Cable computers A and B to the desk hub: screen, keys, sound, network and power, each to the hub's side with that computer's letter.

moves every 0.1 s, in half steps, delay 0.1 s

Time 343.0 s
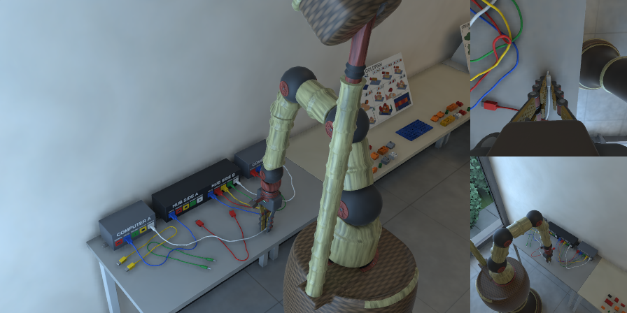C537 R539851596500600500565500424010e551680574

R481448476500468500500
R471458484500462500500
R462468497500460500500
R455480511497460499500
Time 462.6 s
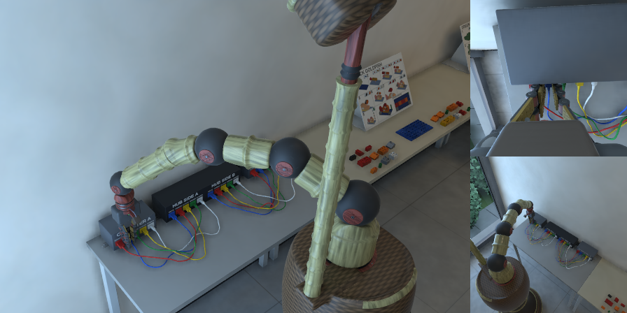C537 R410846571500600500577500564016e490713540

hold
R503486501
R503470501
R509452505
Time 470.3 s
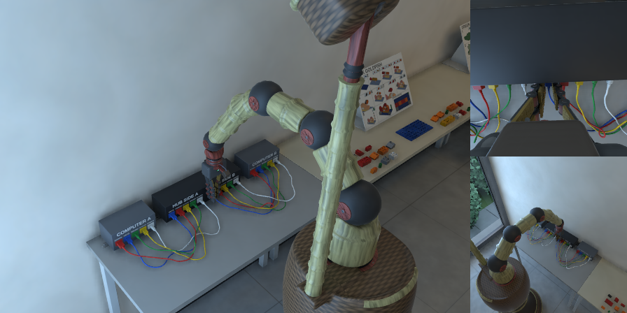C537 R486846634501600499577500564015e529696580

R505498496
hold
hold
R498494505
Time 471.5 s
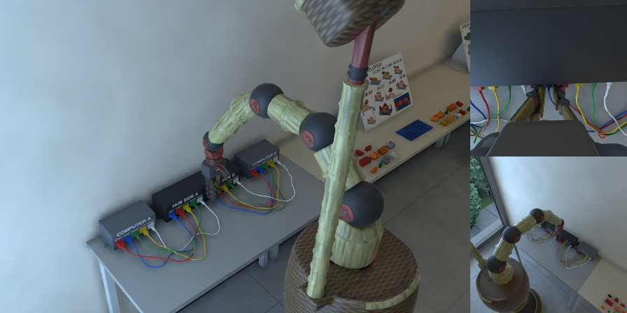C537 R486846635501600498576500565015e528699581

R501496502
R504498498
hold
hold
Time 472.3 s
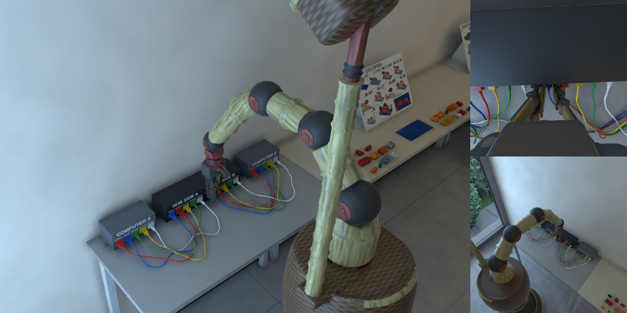C537 R486846635500600500576500564015e529697580

R505496496500500500510
R505496496500500500506
hold
hold
R502494499
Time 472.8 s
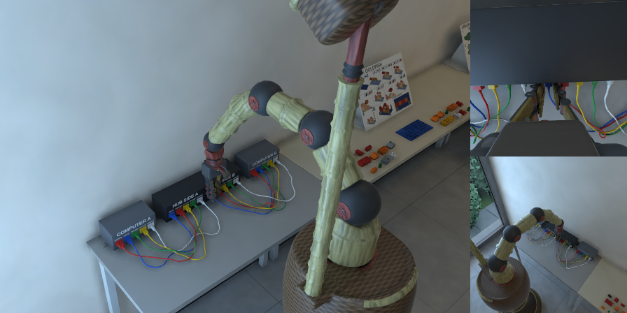C537 R486846634500600500576500564021e529696580

R503478501
R506456504
R526434515
R552432525
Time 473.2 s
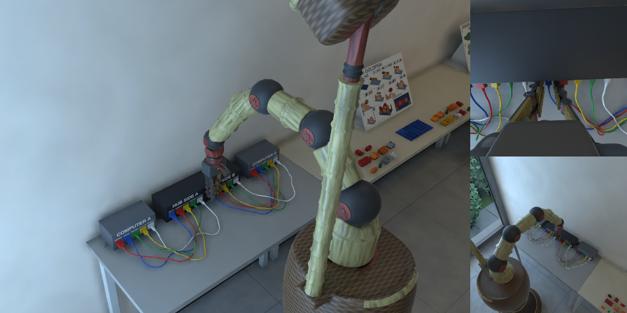C537 R486843634500600500576500564021e530693579

R575448541
R589472553
R593490562
R591496563
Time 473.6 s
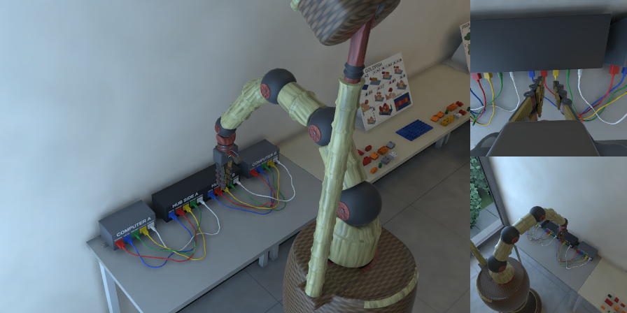C537 R499833642500600500576500564021e539686582

R583496555
R574496549
R557496536
R542496525
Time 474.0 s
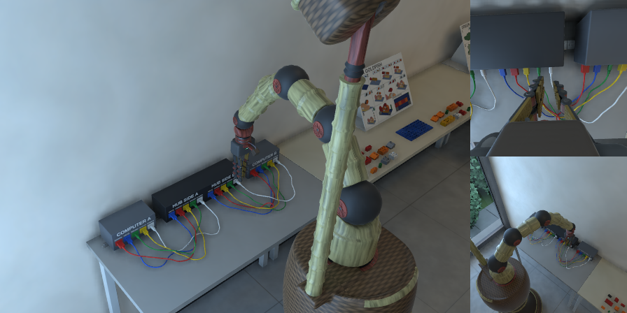C537 R516833654500600499576501564021e548687588

R521496513
hold
R501498497
hold
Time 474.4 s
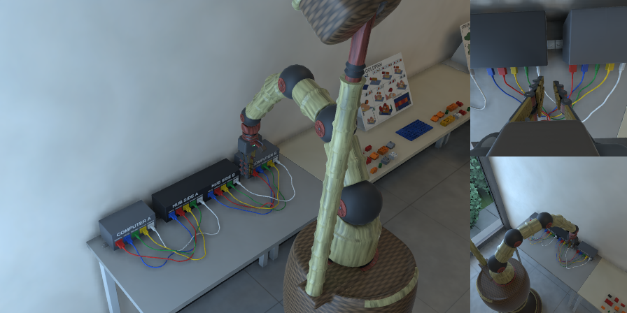C537 R521833657500600499576501565021e551687590

hold
hold
hold
R499496498
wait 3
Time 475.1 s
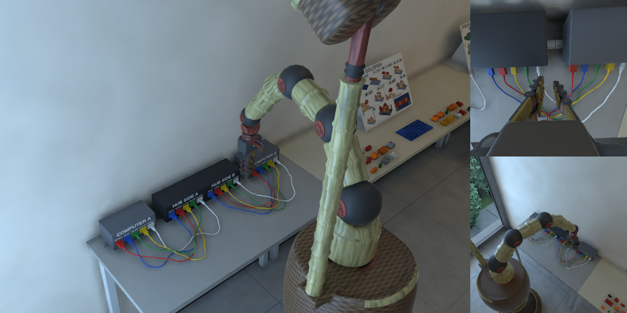C537 R521833657500600500576500564021e551687590

R513498510500500500495
R528498525
R546500545
R555500557
R565504563
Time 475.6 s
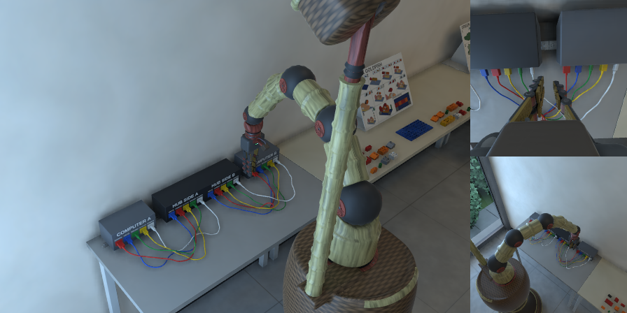C537 R525833662500600500576500565021e554689592

R566506567
R564510561
R555512557
R545514543
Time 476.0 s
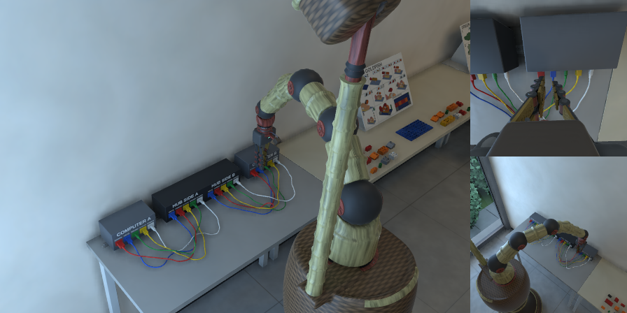C537 R538835676500600499576501565016e561696599

R532512532
R518506516
R506498504
hold
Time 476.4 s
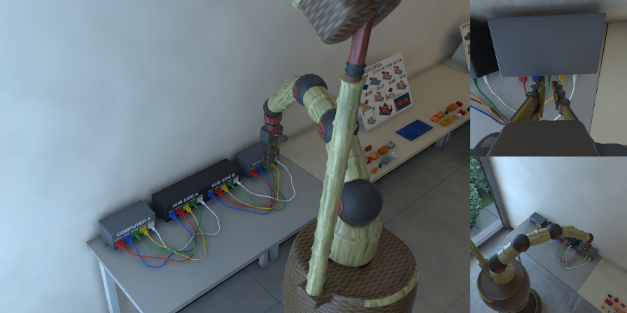C537 R545838683500600499576501564016e565702603

hold
hold
hold
hold
R498496496
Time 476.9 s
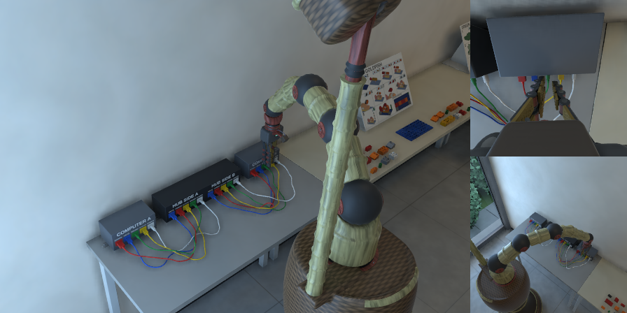C537 R545838683500600500576500565016e565702603

hold
R498496496
hold
hold
R499514498
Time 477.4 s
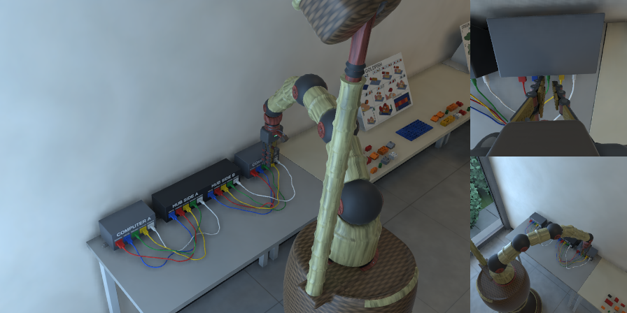C537 R545838683500600500576500565016e565702603

R499532498
R498540496
R499530498502500499500
R500514496
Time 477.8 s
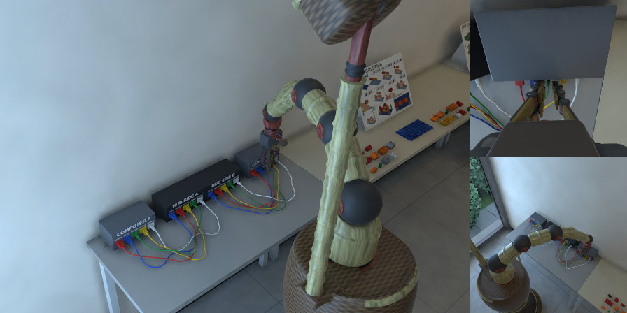C537 R545844683500600499576500565016e564706604

hold
hold
R499496498500500500484
hold
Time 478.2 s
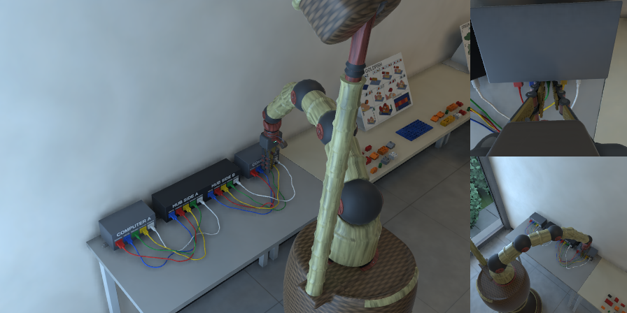C537 R545846683500600500576500565016e564707604

R499496498
hold
hold
hold
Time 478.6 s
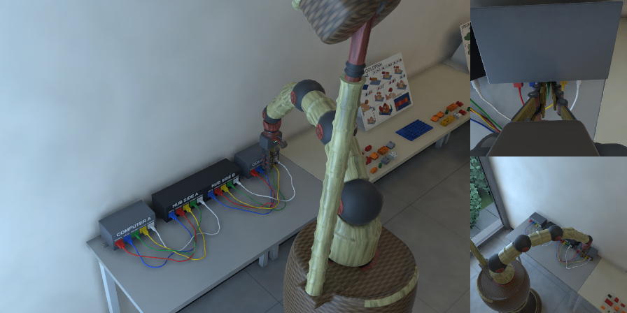C537 R545846683500600500576500565010e564708604

hold
hold
hold
hold
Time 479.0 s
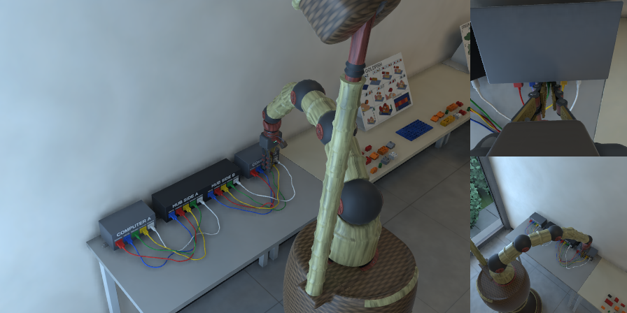C537 R545846683500600500576500565009e564708604

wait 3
R500494496
hold
hold
R495492502
R489492509
R483490516499500498500
R481488521498500496500
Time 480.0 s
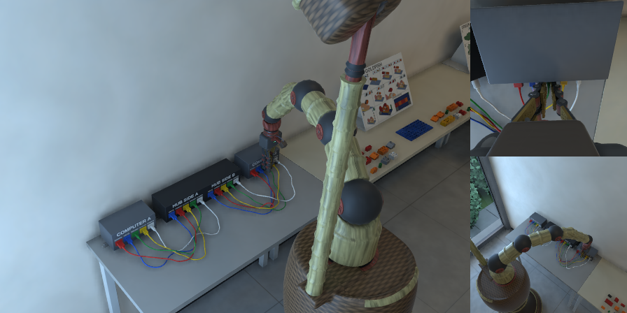C537 R545846683501600499577500564009e564709605

R481490521506500504500
R484492518516500511500
R484490518513502510500
R486490517505502502500
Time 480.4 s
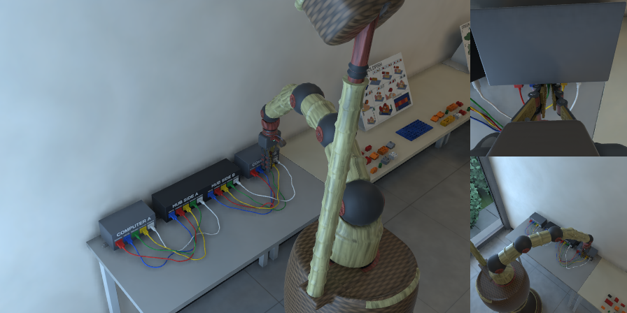C537 R544846683501600498576500565009e563711605

R492492508
R499494498
R501494497
R501494497
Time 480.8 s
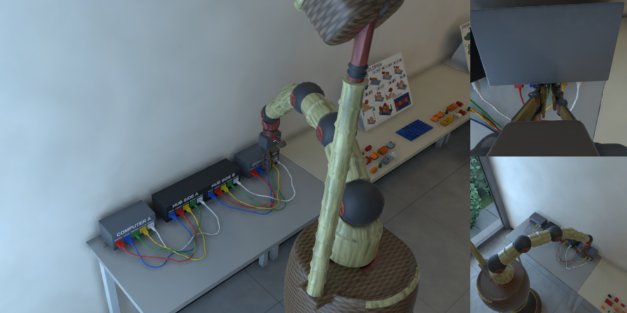C537 R544846683501600499577500564009e563710605

hold
hold
R500494496
hold
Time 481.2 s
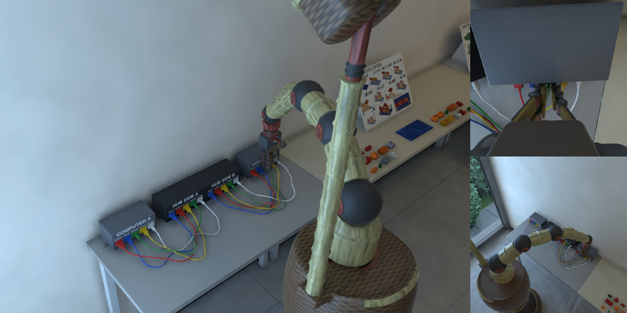C537 R544846683501600500577500564009e564708605

R501494493
hold
hold
R502494495500500500510
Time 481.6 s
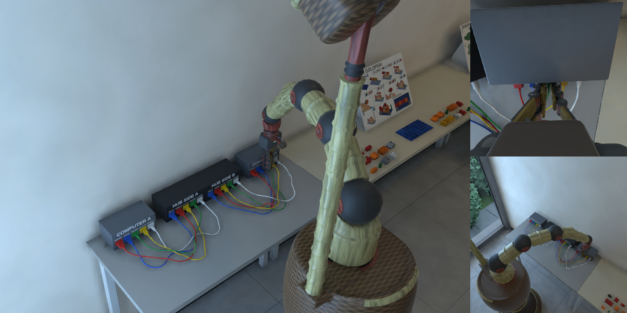C537 R544846683500600500577500564009e564708604

R502494495500500500507
hold
hold
hold
R500496496
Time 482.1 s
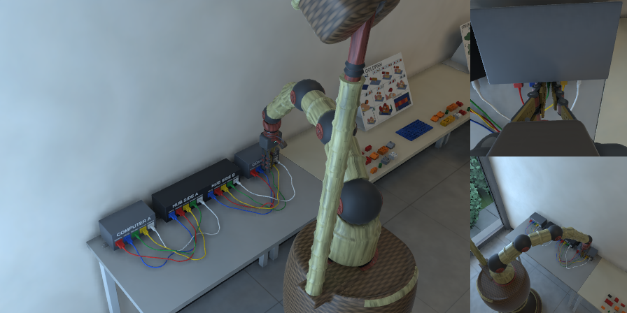C537 R545846683500600500577500564014e564707604

R498496496
R497482497
R496462495
R488442483
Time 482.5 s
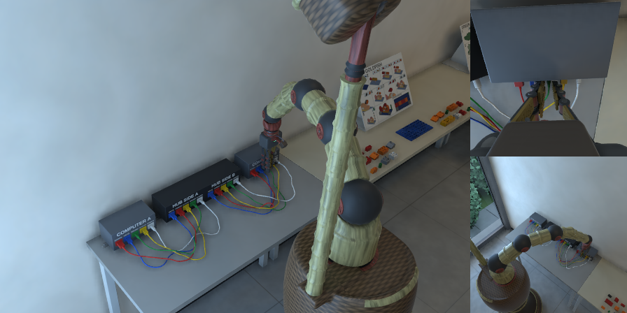C537 R545844683500600500577500564016e564707604

R477436467
R458450449
R446470436
R444488437
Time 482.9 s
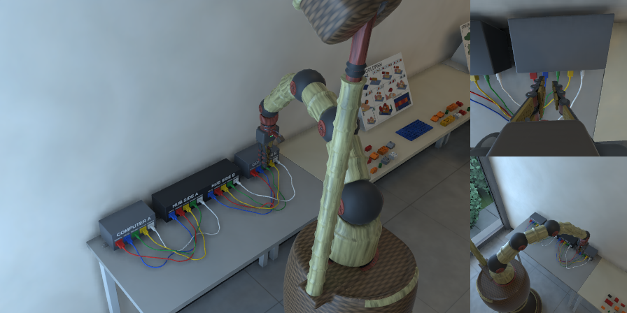C537 R539834676500600501577499564016e562696599

R451494447
R463498460
R474498470
R488496483
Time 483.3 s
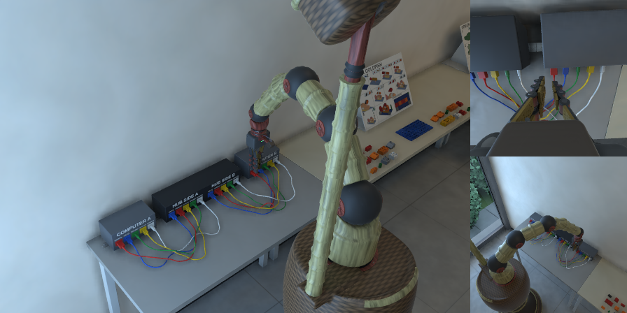C537 R530834666501600501577499564016e556691594

hold
R501496497
hold
hold
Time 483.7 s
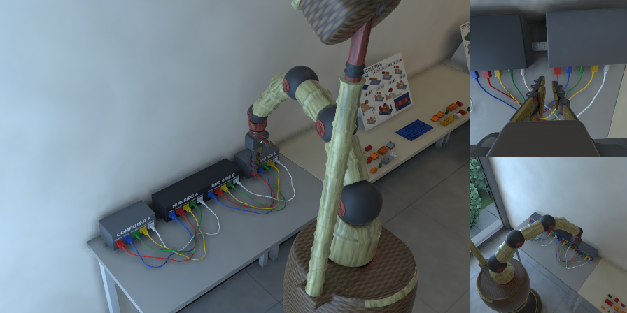C537 R529833665500600500577499564016e555690594

hold
hold
hold
R502498499
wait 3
